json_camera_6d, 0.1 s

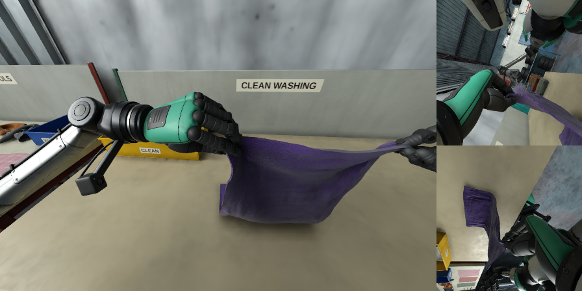R 281 3 214, -88 14 45, 25 95 19, 0, tips 14 41 124, 23 50 126, 3 50 126, -13 47 122, -28 49 110. L 22 6 238, 84 31 44, -52 24 82, 0, tips 14 -36 125, 19 -53 126, 4 -50 126, -13 -47 122, -28 -49 110. Base. Head 6 24. Camera 1268, -2 -83 -56
{"right": {"position": [0.281, 0.003, 0.214], "rotation": [0.407, -0.277, 0.870, 0.245, 0.951, 0.189], "gripper": 0.000, "thumb": [0.014, 0.041, 0.124], "index": [0.023, 0.050, 0.126], "middle": [0.003, 0.050, 0.126], "ring": [-0.013, 0.047, 0.122], "little": [-0.028, 0.049, 0.110]}, "left": {"position": [0.022, 0.006, 0.238], "rotation": [-0.146, 0.922, -0.359, -0.519, 0.237, 0.821], "gripper": 0.000, "thumb": [0.014, -0.036, 0.125], "index": [0.019, -0.053, 0.126], "middle": [0.004, -0.050, 0.126], "ring": [-0.013, -0.047, 0.122], "little": [-0.028, -0.049, 0.110]}, "base": [0.000, 0.000, 0.000], "head": [0.098, 0.421]}

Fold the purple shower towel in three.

{"right": {"position": [0.280, 0.010, 0.209], "rotation": [0.391, -0.279, 0.877, 0.250, 0.949, 0.191], "gripper": 0.000, "thumb": [0.017, 0.062, 0.116], "index": [0.020, 0.037, 0.120], "middle": [0.004, 0.045, 0.123], "ring": [-0.013, 0.047, 0.122], "little": [-0.027, 0.050, 0.110]}, "left": {"position": [0.022, 0.013, 0.234], "rotation": [-0.154, 0.924, -0.351, -0.508, 0.230, 0.830], "gripper": 0.000, "thumb": [0.017, -0.060, 0.115], "index": [0.019, -0.038, 0.120], "middle": [0.004, -0.043, 0.122], "ring": [-0.012, -0.047, 0.122], "little": [-0.028, -0.049, 0.110]}, "base": [0.000, 0.000, 0.000], "head": [0.098, 0.422]}
